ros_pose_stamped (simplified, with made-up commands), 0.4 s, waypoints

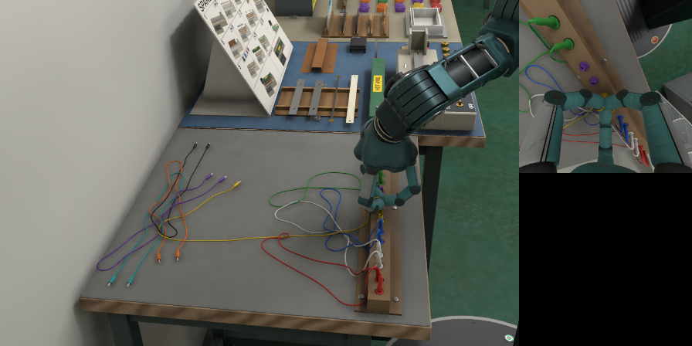R 259 92 41, 1 0 -100, -49 87 -1, 1, tips 0 -10 135, 5 3 134, -9 5 135. Base. Camera 289 978 677, 16 -83 -54, -99 -16 -6
pose: {position: {x: 0.2588, y: 0.0923, z: 0.0408}, orientation: {x: -0.253, y: 0.968, z: -0.001, w: 0.005}}
gripper: {position: 0.0011}
thumb: {thumb_x: 0.0000, thumb_y: -0.0099, thumb_z: 0.1353}
index: {index_x: 0.0050, index_y: 0.0029, index_z: 0.1345}
middle: {middle_x: -0.0094, middle_y: 0.0054, middle_z: 0.1354}
base: {forward: 0.0000, left: 0.0000, turn_left: 0.000}

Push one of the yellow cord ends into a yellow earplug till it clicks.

pose: {position: {x: 0.2574, y: 0.0914, z: 0.0358}, orientation: {x: -0.253, y: 0.967, z: -0.001, w: 0.001}}
gripper: {position: 0.0000}
thumb: {thumb_x: 0.0000, thumb_y: 0.0031, thumb_z: 0.1256}
index: {index_x: -0.0111, index_y: -0.0061, index_z: 0.1198}
middle: {middle_x: 0.0087, middle_y: -0.0046, middle_z: 0.1206}
base: {forward: 0.0001, left: 0.0000, turn_left: 0.000}
